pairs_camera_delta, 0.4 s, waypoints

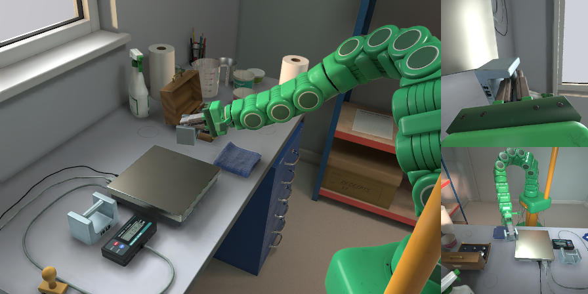R -105 -70 1202, -95 15 28, -27 -83 -49, 12. Camera 783, 6 -82 -57

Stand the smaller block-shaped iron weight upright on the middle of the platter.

position x=-42 y=+60 z=-94 rotation rx=+0.8 ry=-3.3 rz=-1.2 grip=-12
